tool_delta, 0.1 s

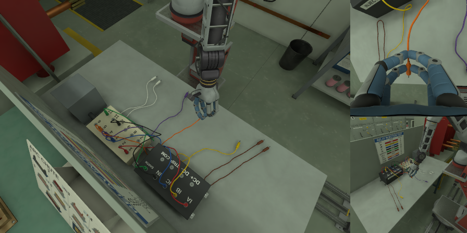R 132 664 349, 4 93 -36, -59 32 74, 0, tips 18 -6 146, 18 4 145, -18 10 145, -18 -11 145. Base. Camera 830, 1 89 45, 100 -1 0

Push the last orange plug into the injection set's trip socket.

R531484490513510489500t500533476i500457463m500457468r500544467 B500500500
